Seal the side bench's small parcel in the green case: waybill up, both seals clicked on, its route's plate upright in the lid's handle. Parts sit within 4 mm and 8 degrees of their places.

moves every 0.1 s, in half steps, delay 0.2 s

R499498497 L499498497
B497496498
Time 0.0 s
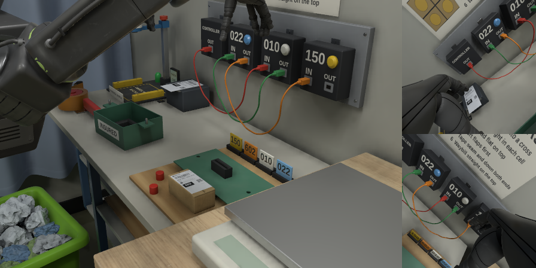C524 R524543477500600500581500558081t513490603i518589604m503590605r489590602l476588586e497503387 L458554555500600500419500442081t513510603i518411604m503410605r489410602l476412586e364515554

B490485492
B481472485
B474461479
R501498480 B470457477
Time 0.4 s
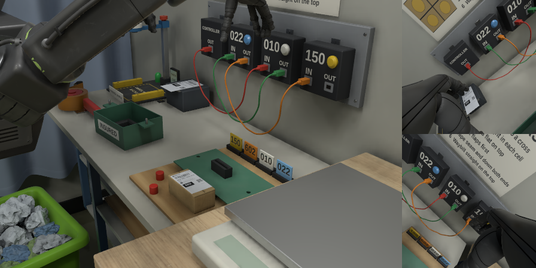C524 R525543469500600499583501556081t513490603i518589604m503590605r489590602l476588586e496503378 L460555549500600499418499443081t513510603i518411604m503410605r489410602l476412586e366514548

B472460478
L497502505 B479470483
B489484491
hold
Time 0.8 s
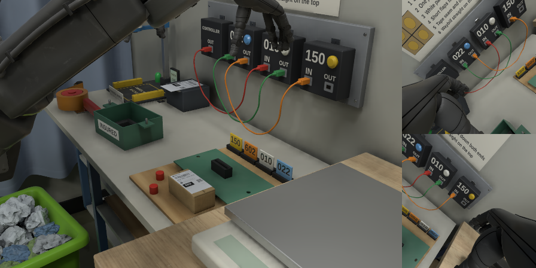C524 R528543436500600501586500551081t513490603i518589604m503590605r489590602l476588586e493503352 L468553520500600501414500449081t513510603i518411604m503410605r489410602l476412586e374514529

hold
hold
hold
hold
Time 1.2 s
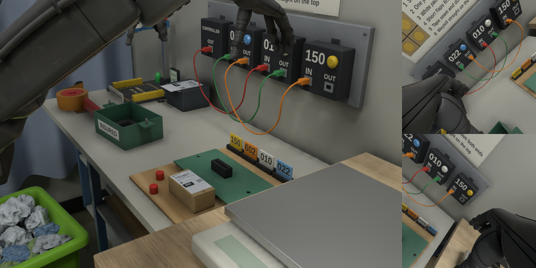C524 R528543439500600499586501551081t513490603i518589604m503590605r489590602l476588586e492503351 L468555523500600499414499449081t513510603i518411604m503410605r489410602l476412586e374515528

hold
hold
hold
hold
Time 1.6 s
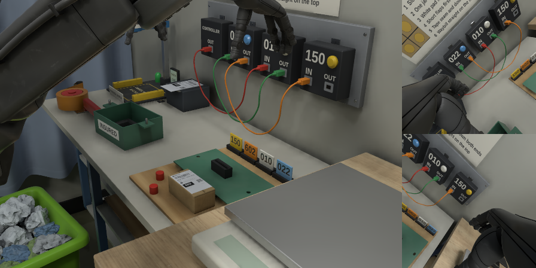C524 R528543437500600500586500551081t513490603i518589604m503590605r489590602l476588586e492503350 L468554521500600500414500449081t513510603i518411604m503410605r489410602l476412586e374515528

hold
hold
hold
Lr500502500
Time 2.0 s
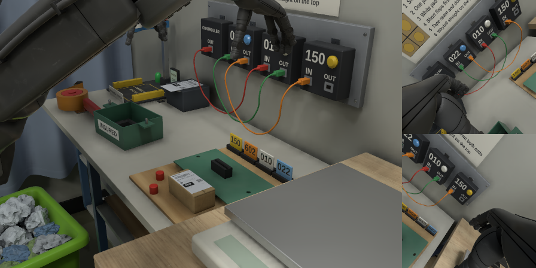C524 R528543437500600500586500551081t513490603i518589604m503590605r489590602l476588586e492503350 L468554521500600500414500449081t513510603i518411604m503410605r489410602l476412586e374515528

Li501500500m501500500r500521501l501508504
Li502500500r501546487l503534504
Lm502500500r502549465l506552486
Lr502531455l505542463
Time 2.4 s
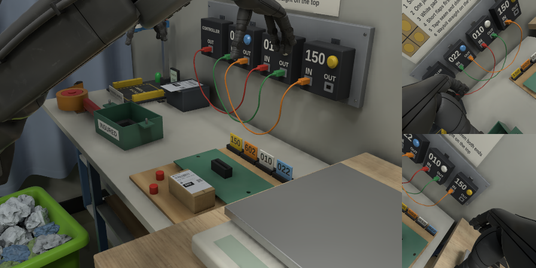C524 R528543437500600500586500551081t513490603i518589604m503590605r489590602l476588586e492503350 L468554521500600500414500449081t513510603i519411604m504410605r490435601l478426591e374515528

Lr501510469l502519464
Ll500502479
Lr500500496
L500496496t500497501i500506501m500503500l501500497
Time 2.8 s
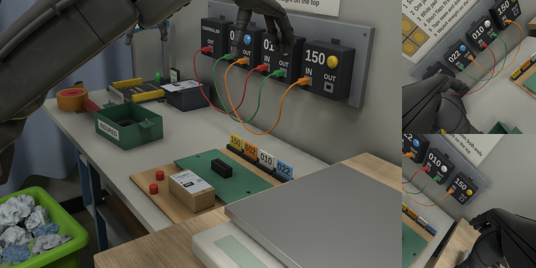C524 R528543437500600500586500551081t513490603i518589604m503590605r489590602l476588586e492503350 L468554521500600500414500449081t513511603i520411604m506410605r491466557l482468553e374515528

L502488487t500491501i500508501m500509500
L508484473t500490501i500507501m500510500
L520496445t500495500i500505500m500505500
L531518417t500499500i500501500
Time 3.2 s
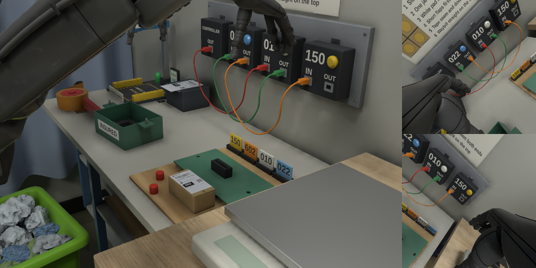C524 R528543437500600500586500551081t513490603i518589604m503590605r489590602l476588586e492503350 L469553520500600500414500449071t513503605i520419605m505418605r492466555l482468551e375514528

L538540398t500488501i500507500m500506500r500500499l500499499e569468480
L541554391t500499500i501500500m500501500r500499500
L539564390500498500500t500489500i500505500m500505500r500500499
L538570392t500505499i500498500m500498500r500500501
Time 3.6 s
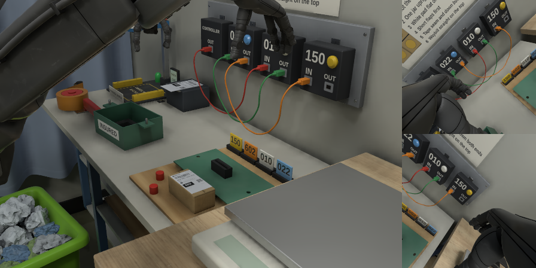C524 R528543437500600500586500551081t513490603i518589604m503590605r489590602l476588586e492503350 L475558505500600500414500449059t513495605i520424606m505423605r492466555l482467550e385509525

L537572394498496499500i500498500e606488464
L537574394e609494457
L537578396e612502452
L536580397499498497500e612512447
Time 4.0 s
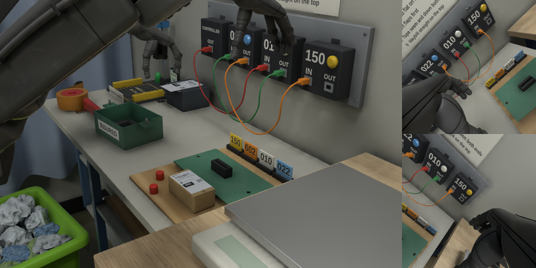C524 R528543437500600500586500551081t513490603i518589604m503590605r489590602l476588586e492503350 L481570487499600500415500447065t513499604i520422606m505421605r492466556l482467550e403506518

L537580400
L536582402500496500500
L535584404
L534586405e601548428
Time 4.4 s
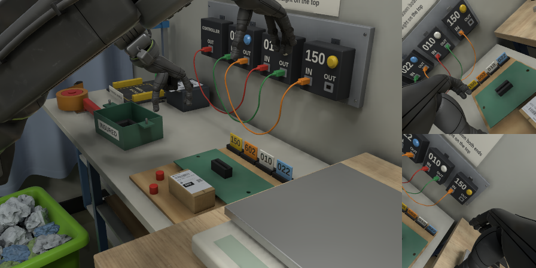C524 R528543437500600500586500551081t513490603i518589604m503590605r489590602l476588586e492503350 L488584469500600500416500446066t513500604i520422606m505421605r492466556l482467550e422509509

L531588408499498497500e591552426
L530590414
L521582433
L515566454
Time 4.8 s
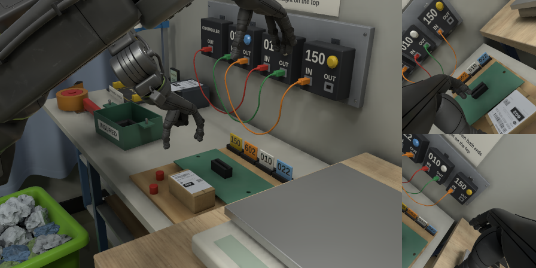C524 R528543437500600500586500551081t513490603i518589604m503590605r489590602l476588586e492503350 L494599453499600500417500445066t513500604i520422606m505421605r492466556l482467550e438517496

L507540477
hold
hold
L497500501
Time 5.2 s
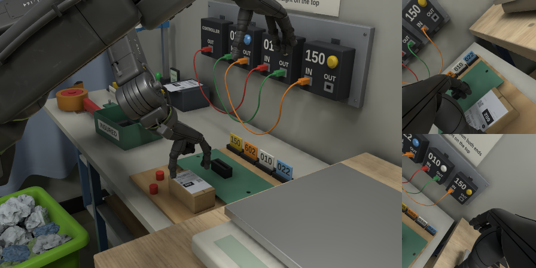C524 R528543437500600500586500551081t513490603i518589604m503590605r489590602l476588586e492503350 L496608447500600500417500445066t513500604i520422606m505421605r492466556l482467550e444524490

hold
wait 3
L495496502
hold
hold
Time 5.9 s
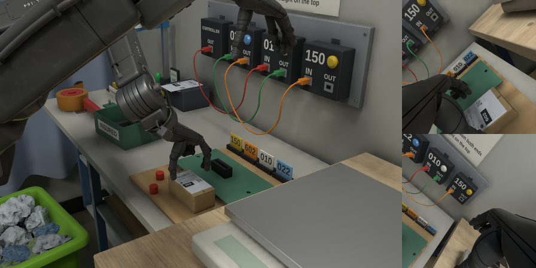C524 R528543437500600500586500551081t513490603i518589604m503590605r489590602l476588586e492503350 L496608447500600500417500445066t513500604i520422606m505421605r492466556l482467550e444524490

hold
L499518502
L499538502
L498552504500502500500e513536495
L498552504t500496500i500501500m500503500e512532493
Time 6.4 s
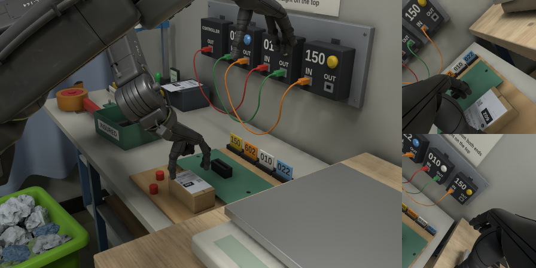C524 R528543437500600500586500551081t513490603i518589604m503590605r489590602l476588586e492503350 L496610447500600500417500445066t513500604i520422606m505421605r492466556l482467550e444526490

L498538504t500490500i500507500m500508500
Lt500489500i500511500m500512500
L497506501t500494500m500505500
Lt500499500i500498500m499500500
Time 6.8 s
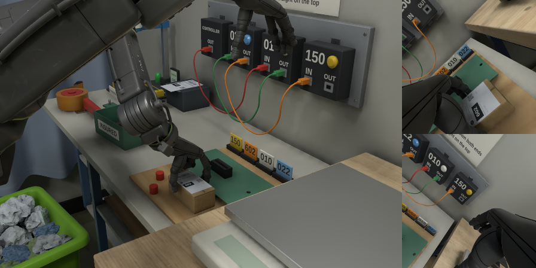C524 R528543437500600500586500551081t513490603i518589604m503590605r489590602l476588586e492503350 L496618448500600500416500445055t513494604i520426606m505426605r492466556l482467550e446530489

Lt500491500i499500500m500502500r500500499
Lt501484499i499504500m500506499r500500497l500500498
Lt501481497i499508499m500509498
Li500509499l501500498
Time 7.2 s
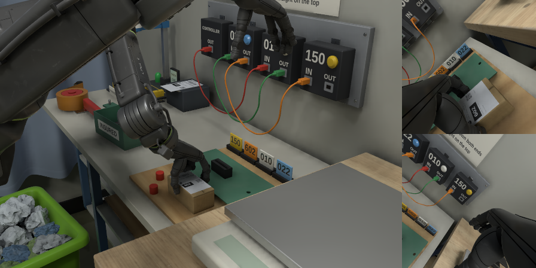C524 R528543437500600500586500551081t513490603i518589604m503590605r489590602l476588586e492503350 L496618448500600500416500445051t513491604i520428606m505428605r492466555l482467549e446530489

L496488505t501482497i500510499m500511498r500500498l501500498
L492468512r500500498
L480448533r500500498l500500498
L464434561r500500498l500500498e451446556
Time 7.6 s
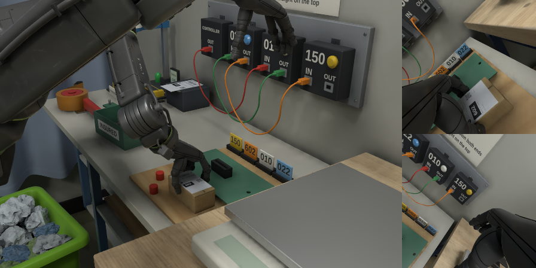C524 R528543437500600500586500551081t513490603i518589604m503590605r489590602l476588586e492503350 L496617448500600500416500445048t513490604i520429605m505429605r492466552l483467547e445529490

L452432586e432440574
L443436601500498500500r500500498l500500498e416442582
L439444608499496502500e407452584
L438450612499494502500e399460582
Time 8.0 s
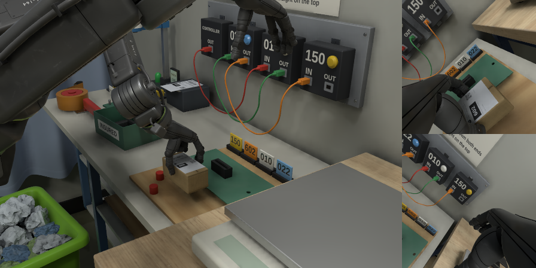C524 R528543437500600500586500551081t513490603i518589604m503590605r489590602l476588586e492503350 L491607458500600500416500445048t513490604i520429605m506429605r492467550l482467545e435520501

L437454614r500499499l500499499e389468580
L436458616500494500500e381490583
L436462616502494501500e373508581
L435466617502494501500e367530578
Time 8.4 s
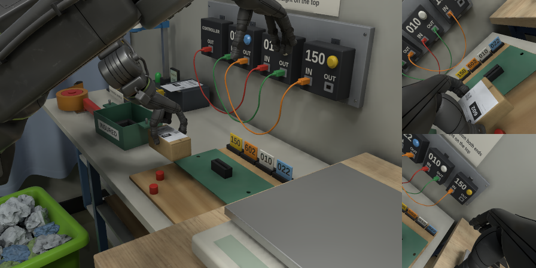C524 R528543437500600500586500551081t513490603i518589604m503590605r489590602l476588586e492503350 L481599477500600499418500443048t513490604i520429605m506429605r492466548l482466543e417514516

L435472617502494501500r499499499l500499500e359544572
L435474617500494500500e355558562
L433478617500494500500e359560544
L433482617500494500500e361566531
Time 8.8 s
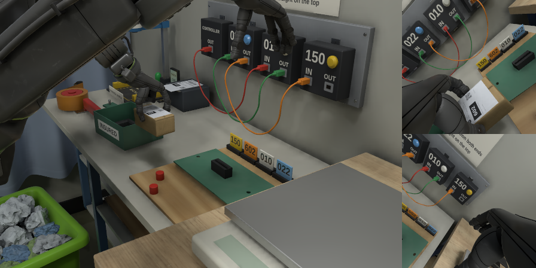C524 R528543437500600500586500551081t513490603i518589604m503590605r489590602l476588586e492503350 L470593498500600500420500440048t513490604i520429605m506429605r491465547l482465543e393521529

L433488617502494501500e370564517
L435494617502494501500e381572507
L436504616
L438518610
